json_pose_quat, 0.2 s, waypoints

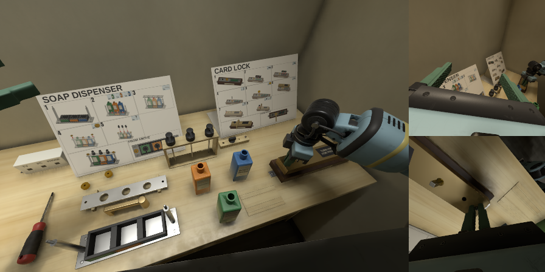R 452 -340 74, 0 0 -100, -88 47 0, 8. L 475 283 421, 76 -65 -7, -65 -75 -14, 110. Base. Head -7 48. Camera 183 -10 551, 66 -8 -74, -13 -99 0
{"right": {"position": [0.452, -0.340, 0.074], "rotation": [0.001, -0.516, 0.856, 0.001], "gripper": 0.008}, "left": {"position": [0.475, 0.283, 0.421], "rotation": [0.191, 0.667, -0.299, 0.655], "gripper": 0.110}, "base": [0.000, 0.000, 0.000], "head": [-0.125, 0.840]}

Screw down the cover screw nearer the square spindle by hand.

{"right": {"position": [0.451, -0.340, 0.074], "rotation": [0.000, -0.518, 0.855, 0.003], "gripper": 0.020}, "left": {"rotation": [0.192, 0.668, -0.298, 0.655]}, "head": [-0.135, 0.838]}
